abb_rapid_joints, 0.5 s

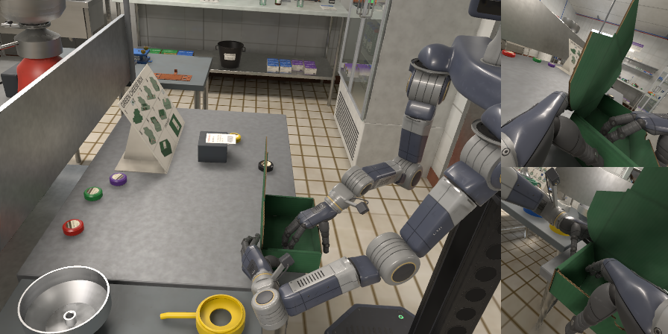R joints -62 4 18 99 -16 -57 37, 410 85 34, 9 26 -96, 96 22 15, 96, tips 15 -12 123, 20 107 124, 4 106 125, -13 107 122, -28 103 103. L joints 18 40 2 31 74 -98 -45, 513 124 59, -46 -80 -37, -81 56 -19, 96, tips 15 13 123, 20 -102 125, 4 -106 125, -12 -107 121, -28 -104 102. Torso joints 609. Base. Camera 588 967 840, 0 -85 -53, -100 -3 6
T_ROB_R: MoveAbsJ [-62.0,3.6,17.9,99.0,-15.7,-57.0,37.4], vmax, fine, tool0;
T_ROB_R: g_MoveTo 96.0;
T_ROB_R: Set_thumb [15.2,-11.9,123.0];
T_ROB_R: Set_index [19.7,106.8,123.7];
T_ROB_R: Set_middle [3.7,106.3,125.5];
T_ROB_R: Set_ring [-13.1,106.5,121.6];
T_ROB_R: Set_little [-27.7,103.0,103.0];
T_ROB_L: MoveAbsJ [17.5,39.5,2.4,30.5,74.3,-97.6,-44.9], vmax, fine, tool0;
T_ROB_L: g_MoveTo 96.0;
T_ROB_L: Set_thumb [15.1,12.5,122.9];
T_ROB_L: Set_index [20.5,-101.6,125.5];
T_ROB_L: Set_middle [4.3,-106.5,125.2];
T_ROB_L: Set_ring [-12.4,-106.9,121.5];
T_ROB_L: Set_little [-28.1,-104.4,102.2];
Set_torso [609.2];
Set_base [0.0,0.0,0.0];

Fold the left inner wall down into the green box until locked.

T_ROB_R: MoveAbsJ [-61.6,5.0,17.5,93.3,-12.3,-51.0,34.6], vmax, fine, tool0;
T_ROB_R: Set_thumb [15.5,-12.5,123.6];
T_ROB_R: Set_index [20.6,102.6,125.7];
T_ROB_R: Set_middle [3.6,106.1,125.5];
T_ROB_R: Set_ring [-12.9,106.2,122.0];
T_ROB_R: Set_little [-27.9,104.5,102.6];
T_ROB_L: MoveAbsJ [16.5,39.2,3.3,28.9,75.7,-96.7,-50.8], vmax, fine, tool0;
T_ROB_L: g_MoveTo 95.5;
T_ROB_L: Set_thumb [14.8,11.9,123.2];
T_ROB_L: Set_index [20.6,-105.5,124.3];
T_ROB_L: Set_middle [3.6,-105.7,124.9];
T_ROB_L: Set_ring [-12.3,-106.9,121.5];
T_ROB_L: Set_little [-28.2,-104.4,102.2];
